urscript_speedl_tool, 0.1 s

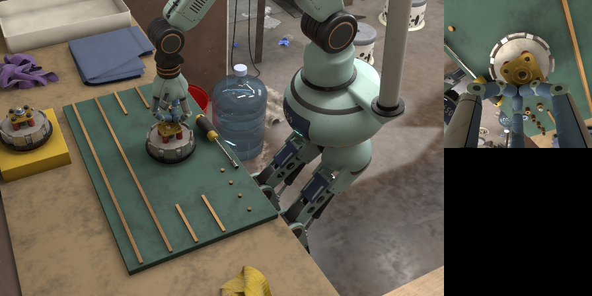R -131 836 1041, 1 100 0, -82 1 57, 5, tips 0 -10 132, 8 6 132, -10 5 132. Base. Camera 940, 0 67 74, 100 0 0

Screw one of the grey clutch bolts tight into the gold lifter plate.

speedl(in_tool([0.000, 0.000, 0.000, 0.01, 0.01, 2.06]), a=5)
rq_move(255)
set_thumb([0.000, 0.000, 0.000])
set_index([0.000, 0.000, 0.000])
set_middle([0.000, 0.000, 0.000])
set_base([0.000, 0.000, 0.00])
